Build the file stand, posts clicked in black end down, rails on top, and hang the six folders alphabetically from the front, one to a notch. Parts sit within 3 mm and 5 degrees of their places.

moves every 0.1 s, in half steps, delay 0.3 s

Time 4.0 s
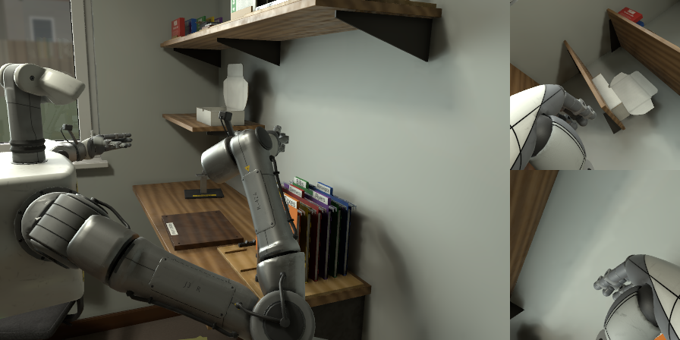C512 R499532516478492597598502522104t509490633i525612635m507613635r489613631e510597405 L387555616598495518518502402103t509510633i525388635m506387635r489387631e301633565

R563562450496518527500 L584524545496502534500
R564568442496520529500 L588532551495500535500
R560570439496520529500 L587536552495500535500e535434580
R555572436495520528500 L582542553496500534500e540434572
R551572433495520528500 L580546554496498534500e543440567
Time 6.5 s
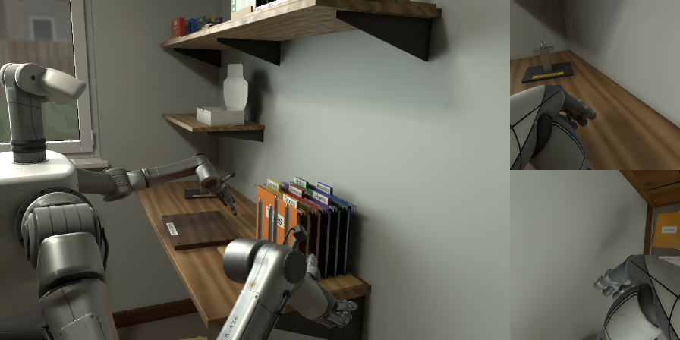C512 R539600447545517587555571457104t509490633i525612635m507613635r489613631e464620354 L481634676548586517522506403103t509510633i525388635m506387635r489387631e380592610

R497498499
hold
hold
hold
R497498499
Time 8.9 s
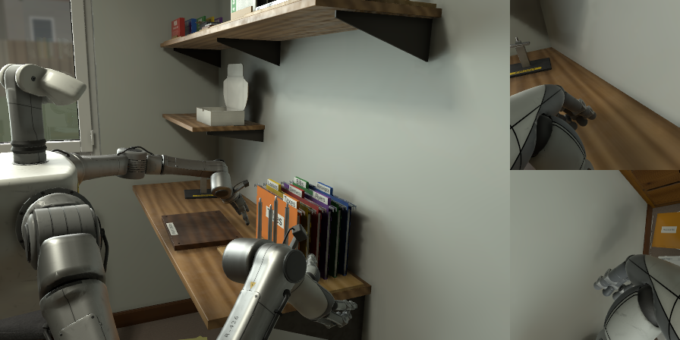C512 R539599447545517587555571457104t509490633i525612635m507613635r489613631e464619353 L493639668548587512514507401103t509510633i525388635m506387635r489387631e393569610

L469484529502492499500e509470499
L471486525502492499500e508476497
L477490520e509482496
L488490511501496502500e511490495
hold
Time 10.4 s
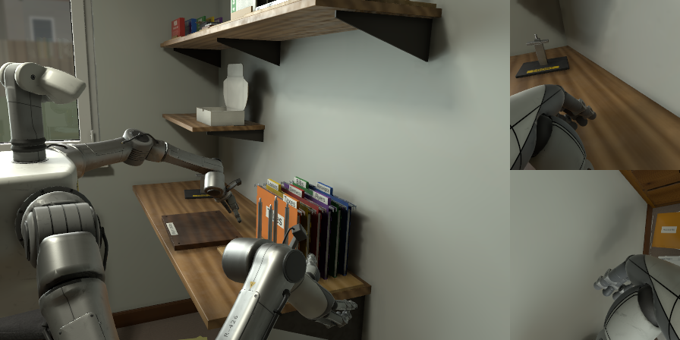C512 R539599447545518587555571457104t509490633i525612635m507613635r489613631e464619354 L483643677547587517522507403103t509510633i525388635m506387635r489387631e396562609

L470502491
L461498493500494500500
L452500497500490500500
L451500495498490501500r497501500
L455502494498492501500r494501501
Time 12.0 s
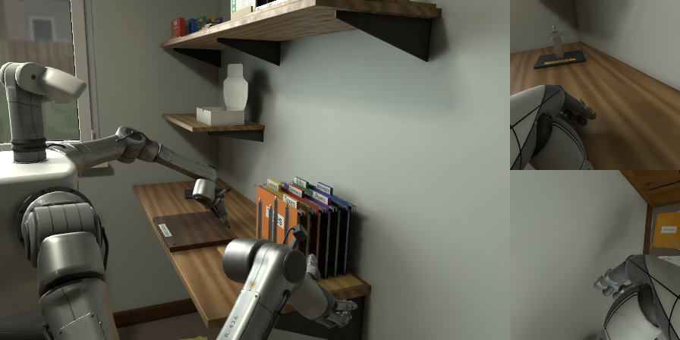C512 R539599447545517587555572457104t509490633i525612635m507613635r489613631e464619353 L472646675546587520527508404103t509510633i525388635m507387635r490387631e388558612

L490502500
L499500503r492502500
L507494507
L506480505t500499500
L504464502r496500500
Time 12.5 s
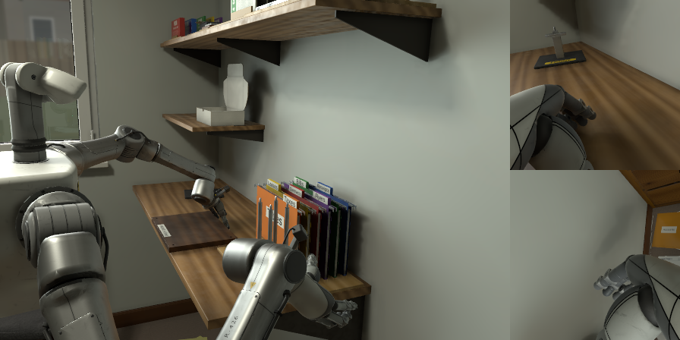C512 R539599447545517587555571457104t509490633i525612635m507613635r489613631e464619353 L471646675546587520527508404103t509511633i525388635m507387635r488386632e388557612

L500448500
L496446498r505499500
L496454498r507499500
L498470497
hold
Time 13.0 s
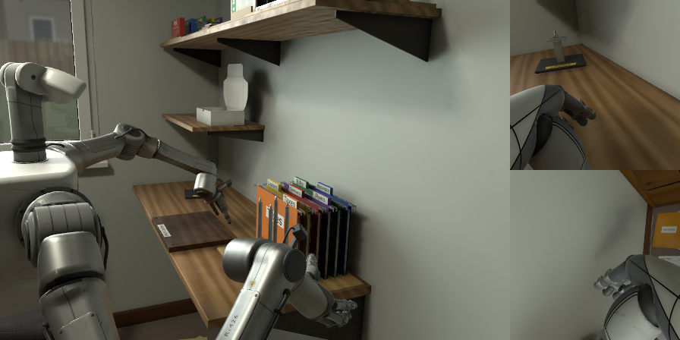C512 R539599448545517587555571457104t509490633i525612635m507613635r489613631e464619354 L472638676546587520528507404103t509510633i525388635m507387635r481388631e386553612

Lr501500500
hold
hold
hold
Li498500500m499510500r500504501
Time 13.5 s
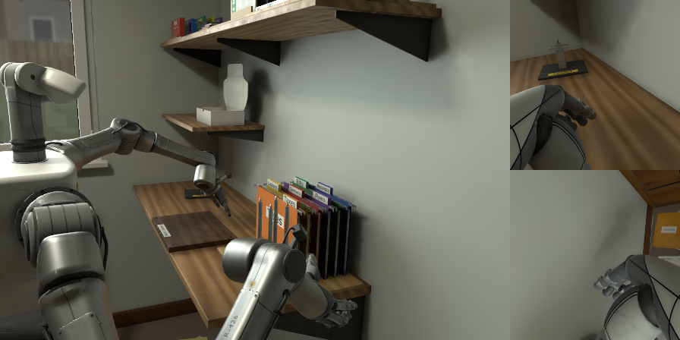C512 R539599447545517587555571457104t509490633i525612635m507613635r489613631e464619354 L472633675546587520528507404103t509510633i525388635m507387635r488387631e385551613

Li495500500m498536492r499525498
Li493500499m499558468r499561478
Li494500499m501551451r500563450
Lm501527460r503538445
Lr502510463
Li499500500m501502492r501501489
Lm500501494r500500496
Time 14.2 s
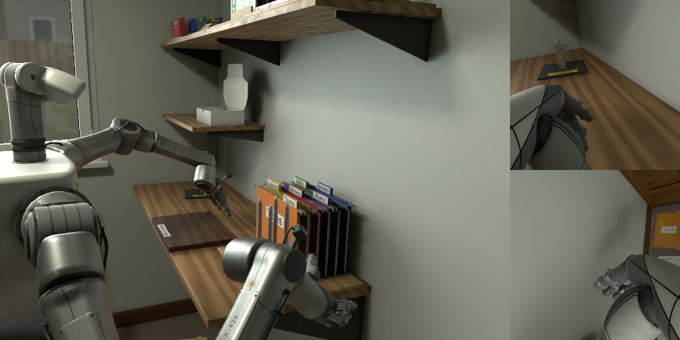C512 R539599447545517587555571457104t509490633i525612635m507613635r489613631e464619354 L472633675546587520528507404075t509510633i518388634m506450595r488454596e385551613

Lm500500496
hold
L498496487t501493501i500509501
L501498466t502489501i500512501
L503498437501502497500t502488501i500513501
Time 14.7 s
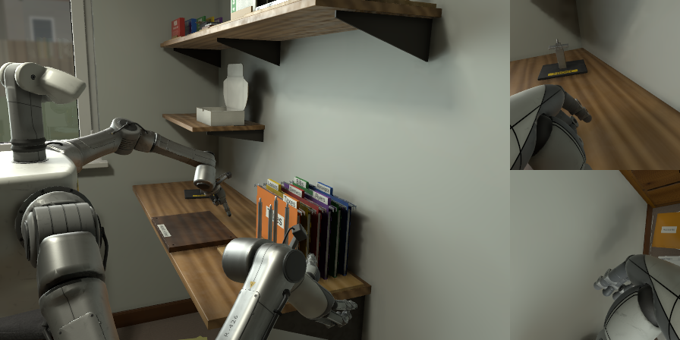C512 R539599447545517587555571457104t509490633i525612635m507613635r489613631e464619354 L472633675546587520528507404074t509510633i516388634m506453580r489457572e385551613

L504500413499504496500t502489500i500511500
L505500397t502490500i500511500e504478495
L506500392498502497500t502489500i500511500e510480493
L506500392498504497500t502489500i500511500e513486494
L507500393498504497500t502489500i500511500
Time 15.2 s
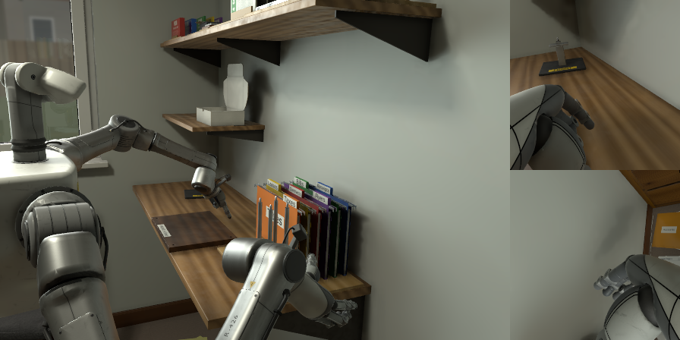C512 R539599447545517587555571457104t509490633i525612635m507613635r489613631e464619354 L473633661548586519527506404050t511495634i516405635m506453580r489457572e383546612

L506500392498504497500t502490500i500511500
L506502392498504497500t501492500i500509500
L506502392498504497500t501493500i500504500
L508502391498504497500t499503500
L506500392498504494500t500492499i501512498m500500498r500500498
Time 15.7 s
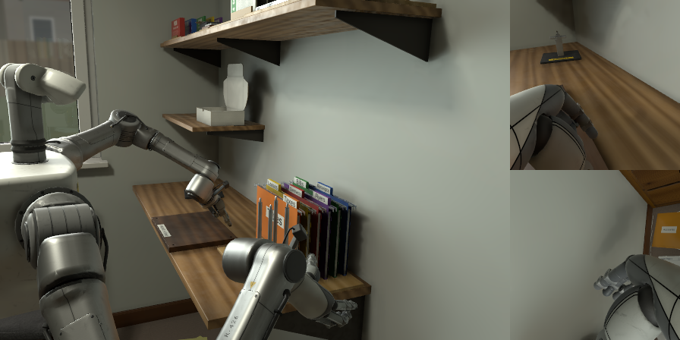C512 R539599447545517587555571457104t509490633i525612635m507613635r489613631e464619354 L476633632552584516524504403025t514479634i516422635m506453580r489457572e387543611

L506502392t500501500i500501500m501500500r500499500e548502482
L506502392498504497500t501496500i499500500m500500501r500500501e556502476
L509500392498504497500t500493499i500505499m500500501r500500501
L510502394498504497500t502478495i503521494m500500497r500500497
L510502394499504496500t500500501i500498501m500500499r500500499
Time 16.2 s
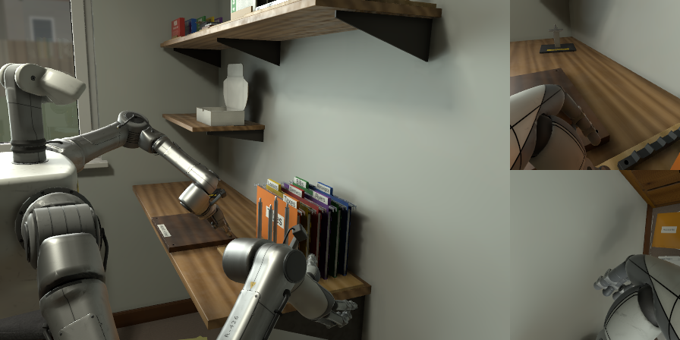C512 R539599447545517587555571457104t509490633i525612635m507613635r489613631e464620354 L478634603556582514521502402016t515474634i517429635m507453580r489456571e398544606

L513502394499504496500m500500501r500500501
L516502395i498486503r500500502
L518502396498502497500
L521502396499504496500t500501500
L522502398
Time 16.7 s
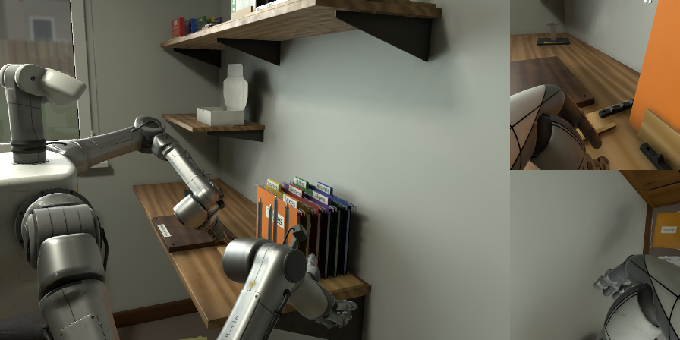C512 R539599447545517587555571457104t509490633i525612635m507613635r489613631e464619354 L482634575559580511518501402012t515470634i517429635m507453580r489457571e416549597

L525500398501502497500
L529500398499502496500e568518422
L532502398499504496500e567496411
L531502404e561492408
L530500412e549498416
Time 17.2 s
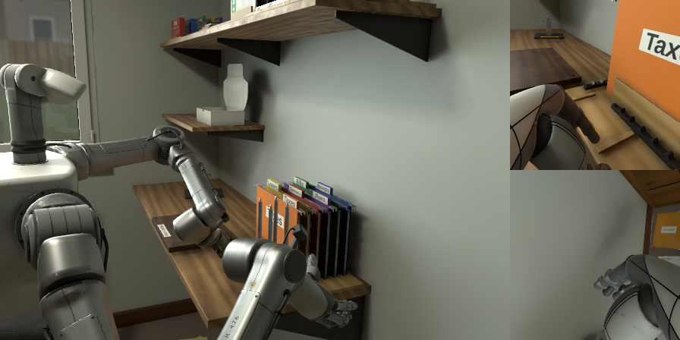C512 R539599447545517587555571457104t509490633i525612635m507613635r489613631e465619354 L489635547561578510516501401015t515472634i517427635m507453580r489456572e435555579

L525500430499502498500e536494429
L518500452e527490440
L510498472
hold
L497498499
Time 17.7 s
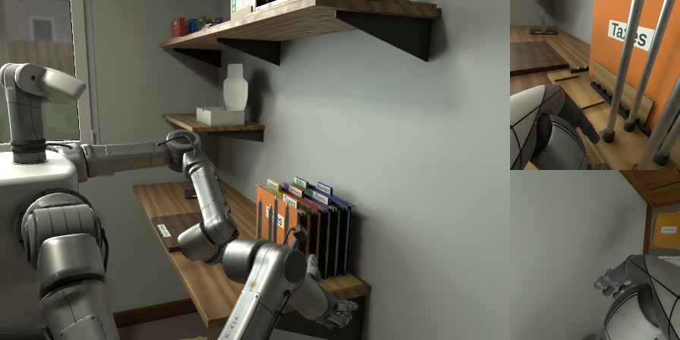C512 R539599447545517587555572457104t509490633i525612635m507613635r489613631e464619354 L497635524563577509514500401015t515472634i517427635m507453581r489456572e447552558

hold
L497498499
L506500501502500499500
L519504504
L532506505
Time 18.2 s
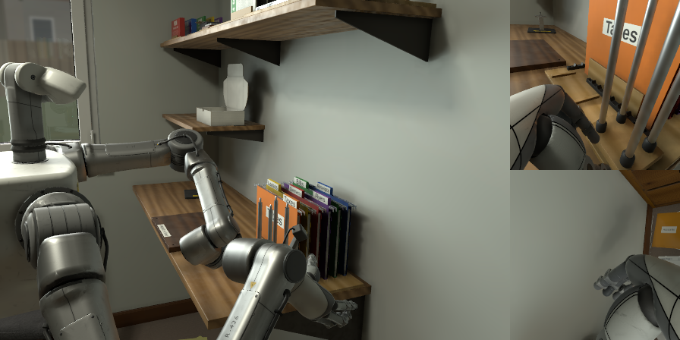C512 R539599447545517587555571457104t509490633i525612635m507613635r489613631e464619354 L498635521563577509514500401015t515472634i517427635m507453581r489456572e447552557

L538508506
L538508506499500498500t501496500i500502500
L531506506t501494500i500504500
L517502503
L506500501t501495500i500504500
